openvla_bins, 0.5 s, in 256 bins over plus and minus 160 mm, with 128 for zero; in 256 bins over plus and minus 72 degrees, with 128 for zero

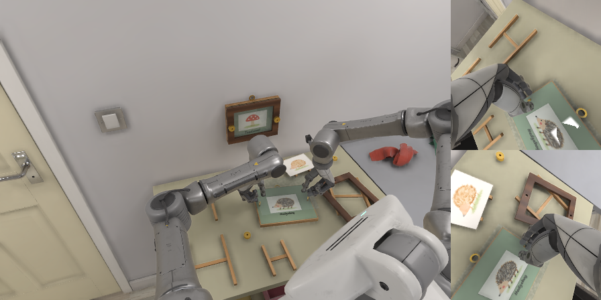R 304 151 1097, -50 70 52, 86 33 39, 12, tips 17 38 133, 26 68 136, 7 65 135, -11 47 60. L 121 166 1083, 50 63 59, 86 -45 -25, 14, tips 16 -35 135, 26 -66 136, 7 -66 135, -11 -43 71. Base. Camera 898, -4 -76 -65

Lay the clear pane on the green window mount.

129 131 130 128 128 128 0 128 128 128 128 128 128 128 129 129 128 128 128 129 131 130 128 129 128 0 128 128 128 128 129 128 128 128 128 128 128 128 128 128 128
